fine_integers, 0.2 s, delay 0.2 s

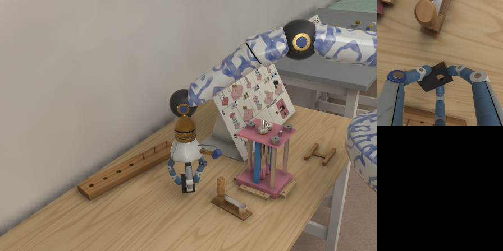R 368 534 58, -1 1 -100, -20 98 1, 37, tips 0 -28 146, 21 12 146, -24 13 146. Base. Camera -532 914 785, 80 -35 -48, -42 -90 -5
36809,53423,5813,3184,-31137,-163,3681,0,-2768,14584,2120,1208,14568,-2358,1341,14562,0,0,0

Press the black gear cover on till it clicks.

36378,51258,14778,2162,-31265,-95,2187,0,-1240,13988,263,138,13667,-451,250,13695,7,6,-1
